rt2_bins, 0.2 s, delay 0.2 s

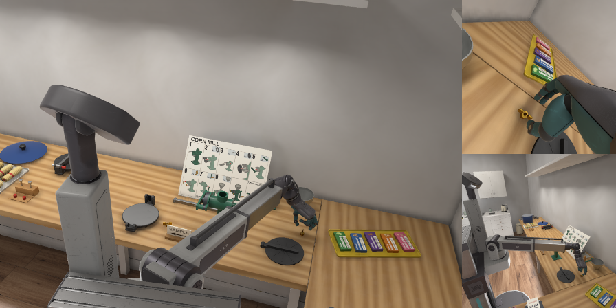R 692 -439 59, -2 0 -100, -18 -98 0, 43, tips 15 19 122, 24 76 123, 7 77 123, -8 32 78, -18 32 70. Base. Camera -830 -231 1285, 86 8 -51, 12 -99 5

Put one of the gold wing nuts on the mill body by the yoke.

0 128 128 127 128 128 128 138 128 128 128 128 128 128 128 128 128 128 128 128 128 128 128 128 128 128
